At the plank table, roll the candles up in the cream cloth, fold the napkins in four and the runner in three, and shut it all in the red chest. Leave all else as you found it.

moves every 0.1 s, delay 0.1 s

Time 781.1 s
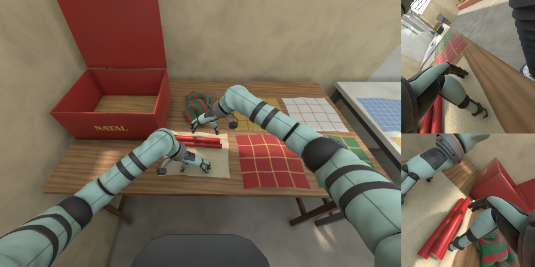C551 R506627356500600500401500513080t513490603i518589604m503590605e575582300 L495645321502600500400502501081t512510603i518412605m503409605e419610273 E500546

L500502489
L500502489m503504502
L499503489t501500500
L499502489m503504501
L499502490
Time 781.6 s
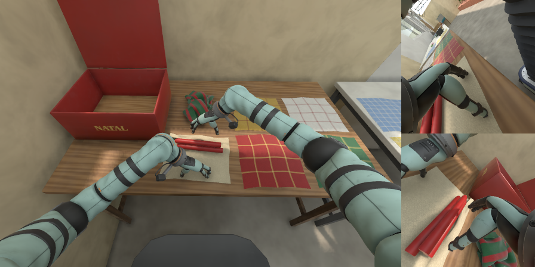C551 R506627356500600500401500513080t513490603i518589604m503590605e575582300 L495645316502600500400502501081t513510603i518412605m503409606e417611270 E500546

L500502490m502505501
L500502491
L500502492
L500502494
L499503495t500500501
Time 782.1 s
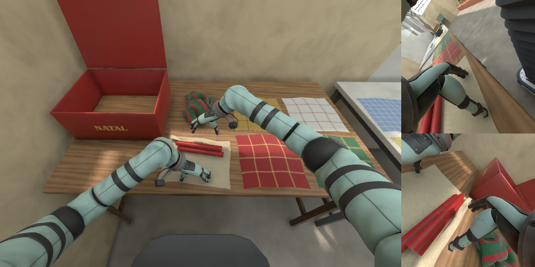C551 R506627356500600500401500513080t513490603i518589604m503590605e575582300 L495645312502600500400502501081t513510603i518412605m504411605e416611269 E500546

L499502496
hold
hold
L500502498m501503500
hold
Lt499500500
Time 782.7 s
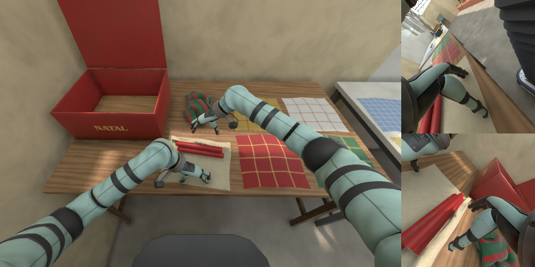C551 R506627356500600500401500513080t513490603i518589604m503590605e575582300 L495645312502600500400502501081t513510603i518412605m504411605e416611268 E500546

Lm501503501
hold
hold
hold
hold
Lt501500500
Lm501502502
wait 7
Lm501502500
hold
hold
hold
hold
Lm502502501
hold
Lt499500500
hold
hold
hold
hold
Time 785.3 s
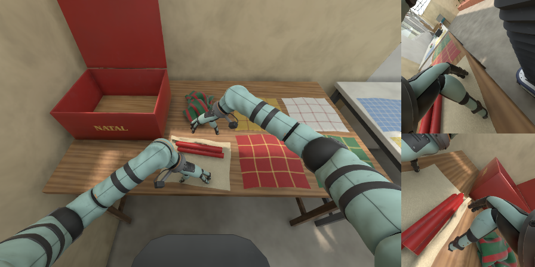C551 R506627356500600500401500513080t513490603i518589604m503590605e575582300 L495645312502600500400502501081t512511603i518412605m504410605e416611268 E500546

hold
Lt501499499m501501501
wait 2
Lt500500501
Lt500501501
hold
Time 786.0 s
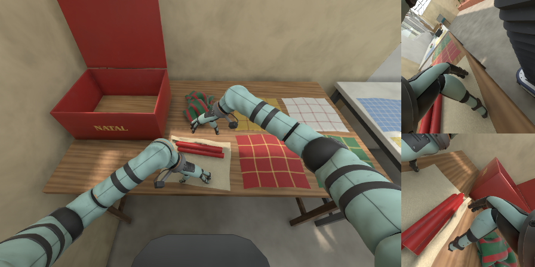C551 R506627357500600500401500513080t513490603i518589604m503590605e575582300 L495645312502600500400502501081t513510603i518412605m503410605e416611268 E500546

Lt500501500m501502501
hold
hold
Lt500499500
hold
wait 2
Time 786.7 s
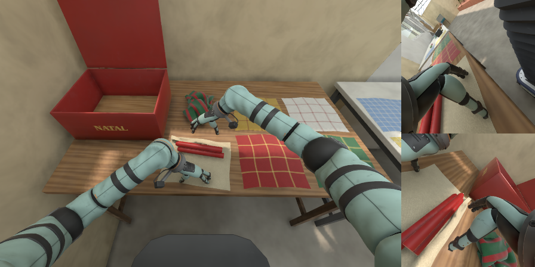C551 R506627357500600500401500513080t513490603i518589604m503590605e575582300 L495645312502600500400502501081t513511603i518412605m503410605e416611268 E500546

hold
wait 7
R496501500501500501500
R490505502502501501500
R486508503502502501500
R485510504502502501500 Lm502501501
